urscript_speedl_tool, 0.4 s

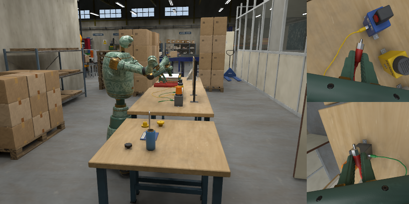R 98 296 2015, 53 85 -1, -85 53 5, 13. L 206 339 2809, 30 91 29, 70 0 -72, 13. Base. Camera 1406, 0 23 97, 100 1 0

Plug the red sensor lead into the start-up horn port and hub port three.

speedl(in_tool([0.062, 0.027, -0.018, 0.00, 0.03, 0.05]), a=5) # right
rq_move(255) # right
speedl(in_tool([-0.036, 0.052, -0.017, -0.02, 0.01, 0.06]), a=5) # left
rq_move(255) # left
set_base([0.000, 0.036, 0.045])
